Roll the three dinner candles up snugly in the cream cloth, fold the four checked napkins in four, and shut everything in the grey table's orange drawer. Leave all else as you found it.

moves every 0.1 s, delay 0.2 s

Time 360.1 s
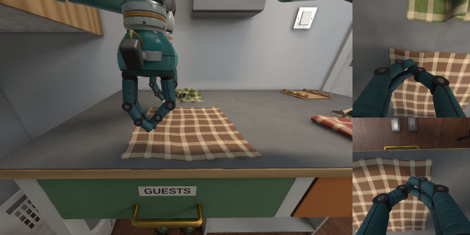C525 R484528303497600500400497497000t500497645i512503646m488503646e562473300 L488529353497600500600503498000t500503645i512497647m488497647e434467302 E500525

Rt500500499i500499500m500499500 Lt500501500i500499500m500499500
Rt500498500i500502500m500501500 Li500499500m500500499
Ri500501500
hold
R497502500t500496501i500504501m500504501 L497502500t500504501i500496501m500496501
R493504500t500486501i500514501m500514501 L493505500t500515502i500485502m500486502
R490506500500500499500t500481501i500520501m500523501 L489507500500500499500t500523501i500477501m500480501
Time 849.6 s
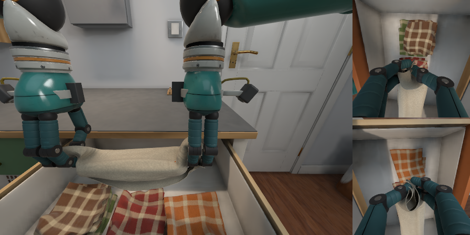C524 R509542294500599486500486401000t500495643i512507645m488508645e584472299 L453542294500599487500513599000t500506642i512493645m488492645e385460280 E500524

R498514490497500500500 L499515490497500500500
R499516489497500500500 L499516489497500500500
R499517489497500500500 L499516489497500500500
R499516489 L499516489498500500500
R499515490498500500500 L499516490498500500500
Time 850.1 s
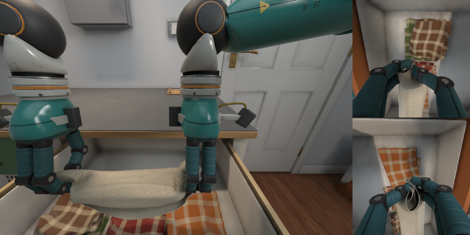C524 R509551289500598481500481402000t500495643i512507645m488508645e583477299 L452551288500598481500519598000t500506642i512493645m488492645e385464280 E500524

R499514491497500500500 L499515491498500500500
R500513492 L499513493498500500500
R500511493498500500500 L499510494498500500500
R499508495 L499507495
L500504497499500500500
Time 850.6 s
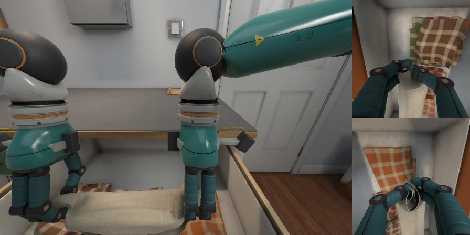C524 R508558283500597477500477403000t500495643i512507645m488508645e582483298 L451559283500597477500523597000t500506642i512493645m488492645e386469280 E500524

R500501500
L500500500
hold
hold
E503508
E513532
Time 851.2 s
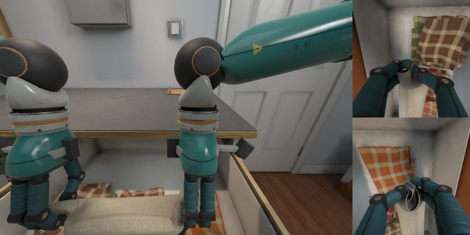C524 R508560282500597476500476403000t500495643i512507645m488508645e581485298 L451560282500597476500524597000t500506642i512493645m488492645e386471281 E500524

E526564
E538593
E544606
E541599
E530573
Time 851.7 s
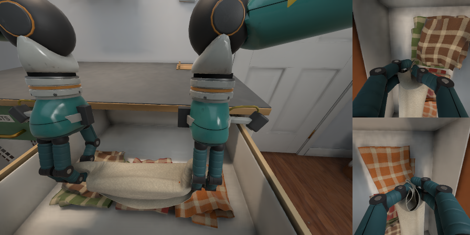C534 R511553281499597476493476403000t500495643i512507645m488508645e586477291 L455553284498597476507524597000t500506642i512493645m488492645e390464287 E505537

hold
hold
hold
hold
hold
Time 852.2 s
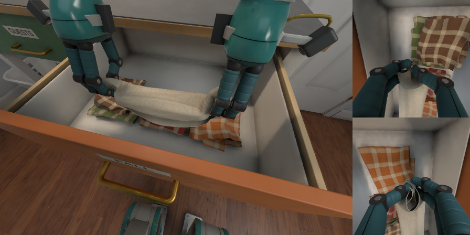C557 R519548289495597476478476406000t500495643i512507645m488508645e594472287 L464548302494597477522524594000t500506642i512493645m488492645e400458315 E514557

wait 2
R499501495499500501500 L499501495499500500500
R497503489498500501500 L497503490498500500500
R496505485498500500500 L496505486498500500500
R496506484498500500500 L496506484498500501500e500502500
R496507485497500501500 L496507484497500501500
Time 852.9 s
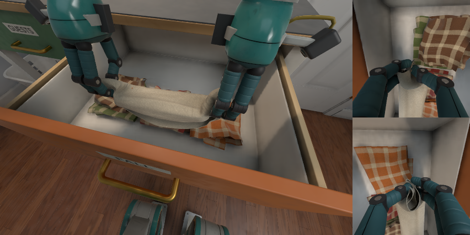C558 R519548287494597475477474406000t500495643i512507645m488508645e595473286 L464549300494597475523525594000t500506642i512493645m488492645e400459315 E514558

R497507486 L497507486
R497508487498500501500 L497508487498500500500
R497508488 L497508488
R497509489499500500500 L498509489499500500500
R498510490 L498510490
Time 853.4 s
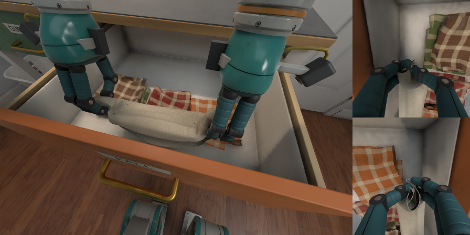C558 R517552279493596471478470407000t500495643i512507645m488508645e594477285 L462552292493596471523529593000t500506642i512493645m488492645e400462315 E514558

R498511492 L498511492499500500500
R498511494499500500500 L498511494
R499511497 L499511497
R500511498 L499511498
R500511498 L500511499
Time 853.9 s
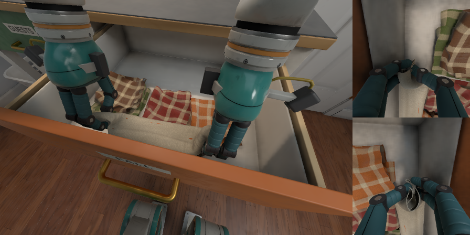C558 R517557271493595470478469407000t500495643i512507645m488508645e594482281 L462558284493595470523531592000t500506642i512493645m488492645e401466311 E514558

R500511499 L500511499
R500510500 L499510499
R500509499 L500509500
R500508499e498502500 L500508500
R500508500e498501500 L500508499
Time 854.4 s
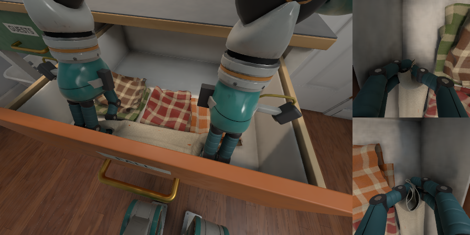C558 R516563273493595470478469408000t500495643i512507645m488508645e592485283 L460564286493595470523531592000t500506642i512493645m488492645e401470314 E514558

R500507501 L500507500
R500507500 L500507500
R500505500 L500505500
R500504500 L500504500
hold
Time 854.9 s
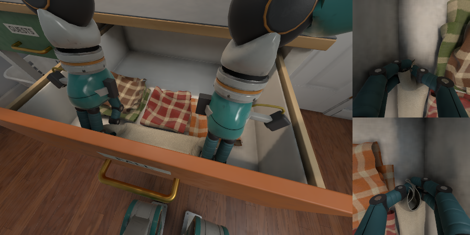C558 R516569273493595470478469408000t500495643i512507645m488508645e591487283 L461569286493595470522531592000t500506642i512493645m488492645e402473314 E514558

hold
hold
R501500503t500517490 L501500503t500484491i500514493
R502500506t500509495i500491496m500491496 L501499506t500492496i500507497m500508497e504496503
R502498505t500495501i500504500m500503500 L501498505t500505501i500496500m500497500
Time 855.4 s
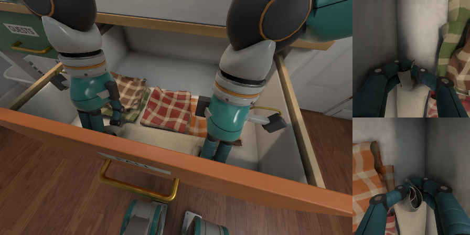C558 R516570273493595470478469408000t500495643i512507645m488508645e591488282 L460570286493595470523531592000t500506642i512493645m488492645e402474314 E514558

R501496503t500490503i500507501m500506501 L501497503t500511503i500492502m500493502
R500496502t500483503i500514501m500514501 L501496501t500517504i500486502m500487502
R500496501t500490502i500507501m500508501 L501496501t500510503i500492502m500492502
R500497501t500491501i500508501m500508501 L500497502t500508501i500492501m500492501
R501498501t500496500 Lt500503500i500496500m500496500
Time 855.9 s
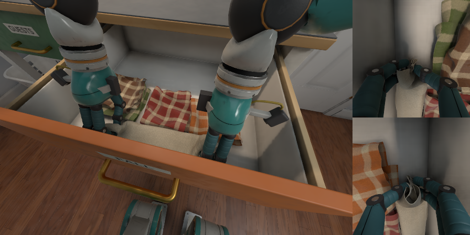C558 R516568275493595470478469408011t500486645i512514646m488513646e591487283 L461568288493595470523531592013t500515645i512486646m488486646e403472315 E514558

R503498500m500503500 L498497501
R505496499 L495495501
R506493499i500501500 L493493502
R507491498 L493492502
R508489498 L493490502
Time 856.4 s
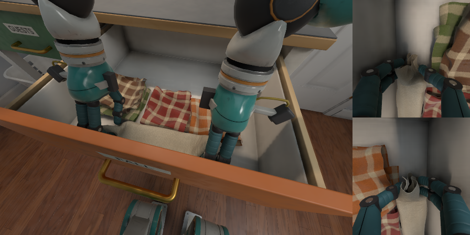C558 R518567275493595470478469408027t500477646i512521647m488521647e592486283 L460567288493595470523531592027t500523646i512478647m488478647e401471314 E514558

R508488499 L493487503500500501500
R507485500 L493484504
R506482502 L495483504
R504480505501500500500 L497481506501500500500
R503478507502500500500 L499478508502500499500
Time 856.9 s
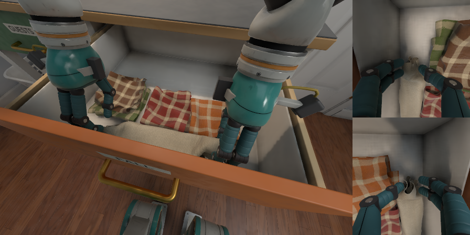C558 R522560274493595470478469408027t500477646i512522647m488521647e597481282 L456560290492595470522531592027t500523646i512478647m488478647e397465313 E514558

R503476510503500499500 L501476510503500499500
R504476510503500499500e502478505 L502476510503500499500
R503479510503500499500e502481504 L502479510503500500500
R502484508503500499500 L502484508503500500500
R501492504 L502491505
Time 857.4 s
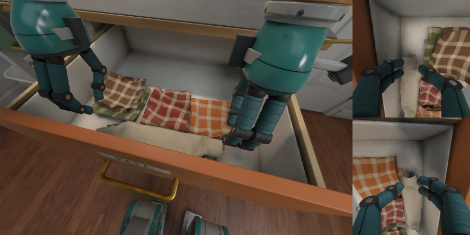C558 R525548276493596474477473406027t500477646i512522647m488521647e601472280 L457548292494596474523527594027t500523646i512478647m488478647e394457308 E514558

R501497502
hold
hold
R500492506503500499500 L501492506502500499500
R500483513507500498500 L501483513503500499500e498485498
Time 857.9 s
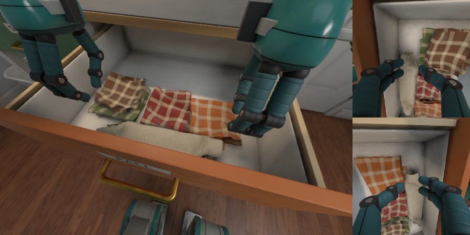C558 R525544278494597476477476406027t500477646i512522647m488521647e601469280 L457544294494597477523524594027t500523646i512478647m488478647e394454308 E514558

R499477517509500498500 L501478517504500499500
R499477518510500498500 L502477519505500499500
R500479519510500497500 L502477519505500499500
R500482519510500497500 L501479519504500499500
R500484520510500498500 L501480520504500499500
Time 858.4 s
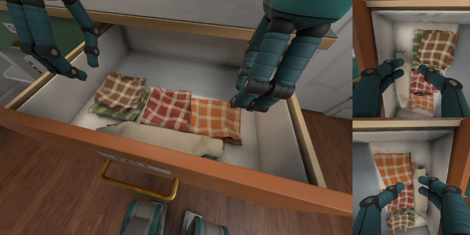C558 R525535285497599489477488403027t500477646i512522647m488521647e601462282 L458535301496598483523518596027t500523646i512478647m488478647e392447306 E514558

R500485519510500498500 L502481520504500499500
R501488515509500498500 L502484516503500499500
R500491512507500498500 L501488512503500499500
L500493507
R500499502 L500498502
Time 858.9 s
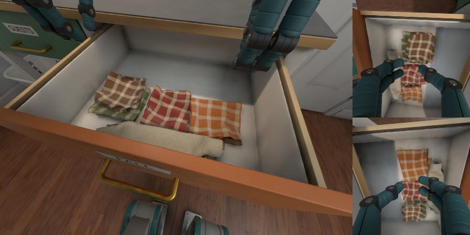C558 R525526295501600507476507403027t500477646i512522647m488521647e599455284 L459525311498599490524510597027t500523646i512478647m488478647e391442304 E514558

hold
hold
R500500500 B499500500
B493500500
B481500500
B468500500
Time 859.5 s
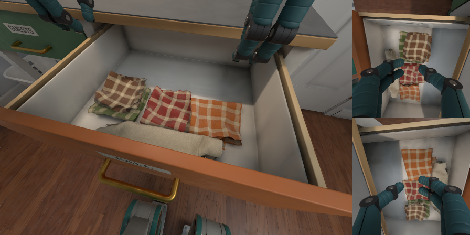C558 R525525297502599510476510403027t500477646i512522647m488521647e598454284 L459523313498600491524509597027t500523646i512478647m488478647e390441304 E514558

B456500500
B446500500
B441500500
B438500500
B438500501
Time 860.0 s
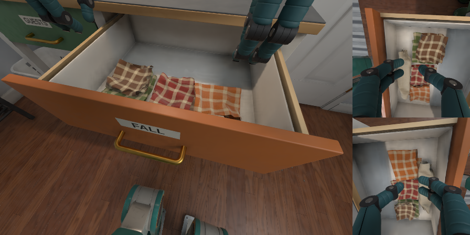C558 R524524293502600510473510404027t500477646i512522647m488521647e597453277 L459521311498600491527509596027t500523646i512478647m488478647e390440304 E514558

B442500501
B448500500
B458500500
B470500500
B483500500
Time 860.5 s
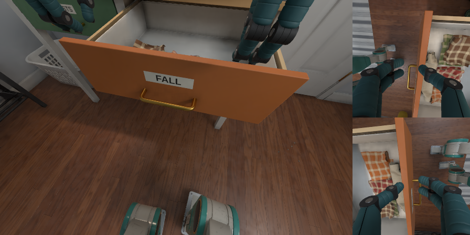C557 R526524294502599510476510403027t500477646i512522647m488521647e599453281 L459521310498600492524509597027t500523646i512478647m488478647e391440301 E514558

hold
hold
hold
hold
hold
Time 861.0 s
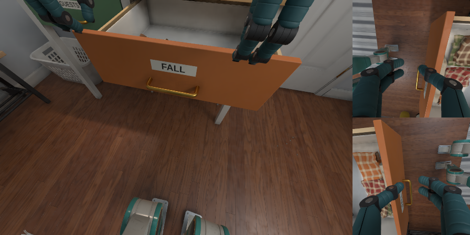C558 R528527298502599510477510403027t500477646i512522647m488521647e601456286 L462525314498600492523509597027t500523646i512478647m488478647e393444304 E514558

hold
hold
hold
Rt500505501i500499501m500499502
Rt500523501i500495505m500495505
Rt500543496i500491508m500491508
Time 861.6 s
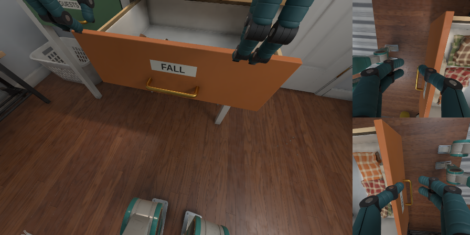C559 R526525294502599510475510404027t500477646i512522647m488521647e598454280 L460522311498600492525509596027t500523646i512478647m488478647e391441303 E514558

Rt500552486i500491507m500491507
Rt500542483i500490503m500490503
Ri500492500m500492500
Rt500515490i500497500m500496500
Rt500510493i500469491m500477494
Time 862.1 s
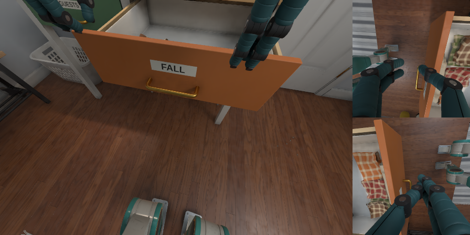C559 R526525294502599510475510404000t500520644i512522657m488522657e598454280 L460522311498600492525509596027t500523646i512478647m488478647e391441303 E514558

Rt500505494i500430448m500429445
Rt500496492i500437389m500437386
Rt500494490i500482371m500484369
Rt500497489i500516393m500518393
Rt500499493i500532430m500533431
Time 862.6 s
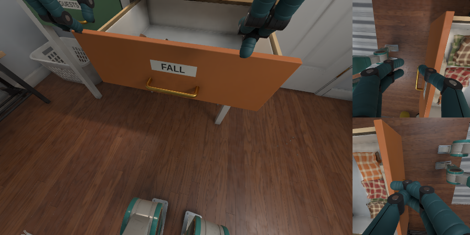C559 R526525294502599510475510404000t500507646i512464612m488463611e598454280 L460522311498600492525509596027t500523646i512478647m488478647e391441303 E514558

Rt500501495i500529455m500529455
Rt500500496i500528458m500529457
Rt500498497 E500499
Rt500499496i500528460m500529459 E491486
Rt500498497 E475460
Rt500498497i500528461m500529460 E458434
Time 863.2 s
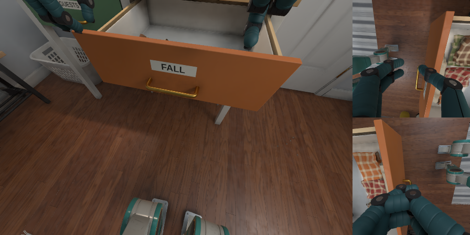C559 R526525294502599510475510404000t500504634i512466566m488466566e598454280 L460522311498600492525509596027t500523646i512478647m488478647e391441303 E514558

Rt500498498i500529462m500530461 E449420
Rt500498498i500529463 E455429
Rm500530462 E471455
hold
Rt500497500
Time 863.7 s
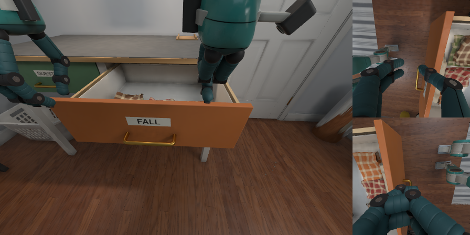C540 R513531297500599510495510401000t500504628i512466565m488466564e587460298 L445529301500600491505509599027t500523646i512478647m488478647e379447279 E502539

Ri500529464
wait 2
Rt500498501i500529464
R500502500501500500500i500528464
R500509498504500500500
R501517496506500500500t500498501
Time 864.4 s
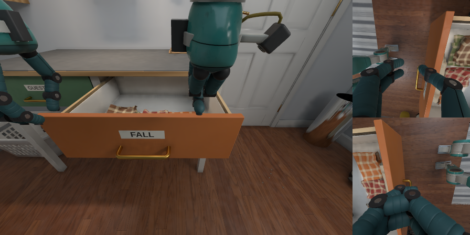C536 R508528300500599510500510401000t500503627i512466564m488466563e582457305 L440525300500600491500509600027t500523646i512478647m488478647e375444275 E500536

R502522495509500500500
R502525495510500500500i500528463
R501526496510500499500t500498501i500527463
R500526497510500499500
R500525498510500500500e490518500
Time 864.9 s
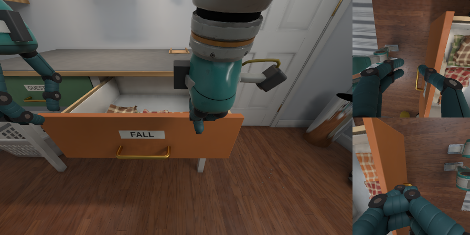C536 R509538299500597524500524403000t500503628i512466563m488466563e580463305 L440525300500600491500509600027t500523646i512478647m488478647e375444275 E500536

R500525499509500500500m500530463e491518499
R500525501509500500500e491521498
R501526501509500500500e491522497
R500525501509500500500
R500523502508500500500i500526463
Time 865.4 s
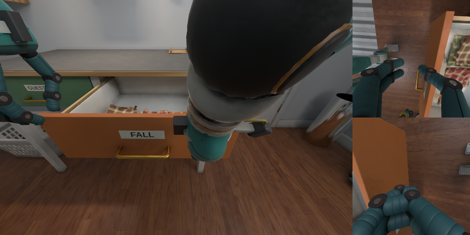C536 R509552299500591541500541409000t500502628i512466563m488466563e575474304 L440526300500600491500509600027t500523646i512478647m488478647e375444275 E500536

R501521502507500500500i500526462
R501518504506500500500
R500515508505500500500
R500514511504500500500
R500510513504500500500e497502499
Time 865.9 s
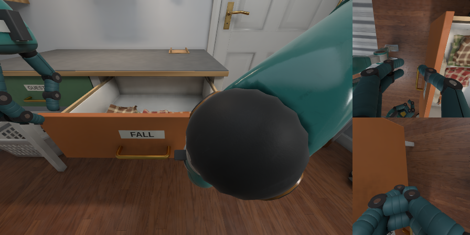C536 R509563301500585553500553415000t500502628i512466563m488466563e571485302 L440525300500600491500509600027t500523646i512478647m488478647e375444275 E500536

R500507511503500500500e498500500
R500504506e499500500
hold
hold
R500499502
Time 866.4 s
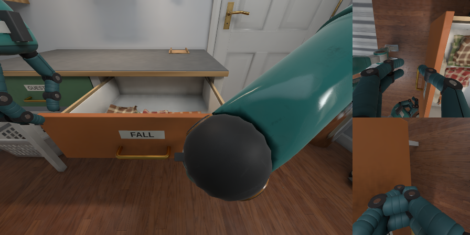C536 R509568305500582557500557418000t500502628i512466563m488466563e570487301 L440526300500600491500509600027t500523646i512478647m488478647e375444275 E500536

R500499505
R500500508m500531464
R500500509
R500500510t500499501m500530464
R500500511
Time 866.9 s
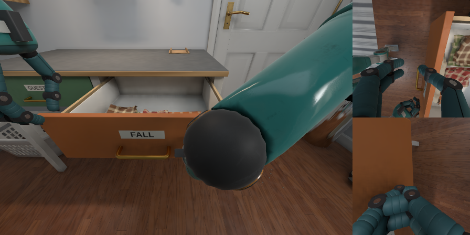C536 R509568307500582557500557418000t500502628i512466563m488466563e571486302 L440526300500600491500509600027t500523646i512478647m488478647e375444275 E500536

R500499512t500498501i500525462
R500500517t500498501i500526462
R500500522m500530464
R500500524e502490503
R500500524i500527463e501489504
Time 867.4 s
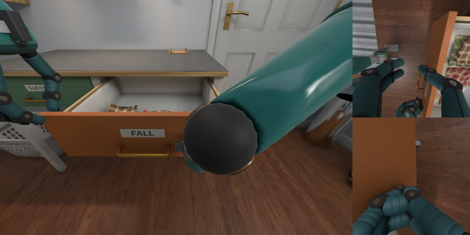C536 R506575309499581558500558419000t500503628i512466563m488466563e569493300 L438533297500600491500509600027t500523646i512478647m488478647e373452272 E500536

R500500524
R500500525499500500500
R501500527
R501500528i500528464
R501500528
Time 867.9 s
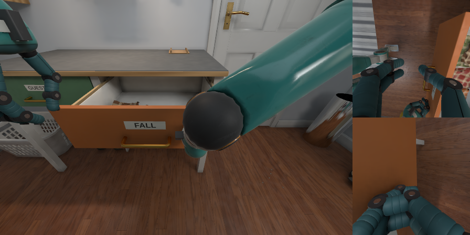C536 R508567321499581559500559419000t500503628i512466563m488466563e572483303 L440525300500600491500509600027t500523646i512478647m488478647e375444275 E500536

R500500528499501499500e498491503
R500500528i500528464e497491503
R500500528e499492503
R501500529498500500500e500493502
R501500530499500500500e499493502
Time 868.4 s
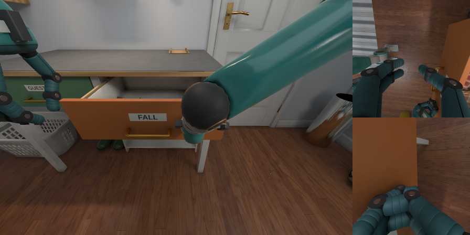C536 R508568331500580560500560420000t500503628i512466563m488466563e572481304 L440525300500600491500509600027t500523646i512478647m488478647e375444275 E500536

R501500530i500529465
R501500530m500530464
R501500529
R501500529
R501500529499500500500
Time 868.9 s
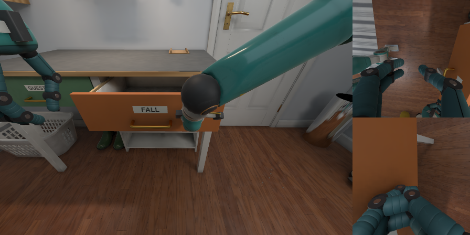C536 R508568343499579561500561421000t500503628i512466563m488466563e571479304 L440525300500600491500509600027t500523646i512478647m488478647e375444275 E500536

R501500529
R501500529e492495503
R501500529
R501500528
R501500527499500499500
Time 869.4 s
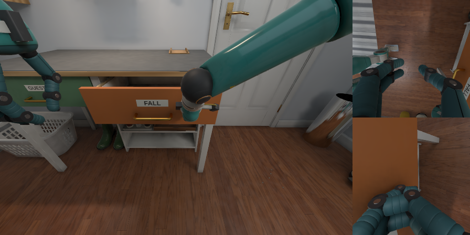C536 R508568354499579562500562421000t500503628i512466563m488466562e569479305 L440525300500600491500509600027t500523646i512478647m488478647e375444275 E500536

R501500527
R501500526i500529465
R501500525
R501500524
R501500524
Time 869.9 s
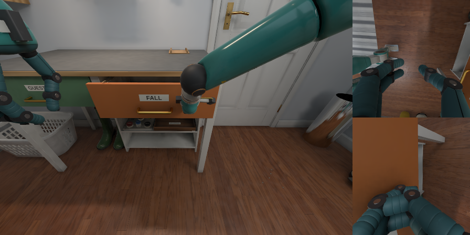C536 R508568365499578563500563422000t500503628i512466563m488466562e566479305 L440525300500600491500509600027t500523646i512478647m488478647e375444275 E500536

R501500523
R501500521e488498501
R501500515e490497501
hold
hold
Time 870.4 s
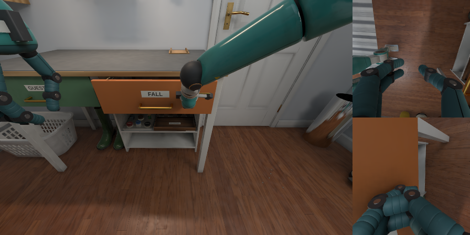C536 R508568374499578563500563422000t500503628i512466563m488466562e562480305 L440525300500600491500509600027t500523646i512478647m488478647e375444275 E500536

hold
R501500510t500498502
R501500514
R501501518t500499503
R501501520t500499504
R502501520t500499504
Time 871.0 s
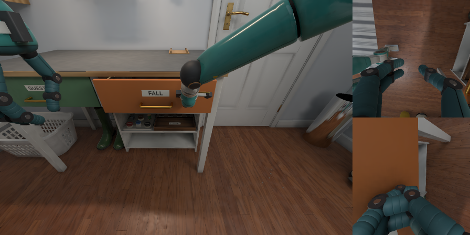C536 R508568376499578563500563422000t500504628i512467563m488467562e561480305 L440526300500600491500509600027t500523646i512478647m488478647e375444275 E500536

R502502520t500499504m500530465
R502502519t500499504
R502502518t500499504
R502502516t500499504i500528466
R502502515t500499504
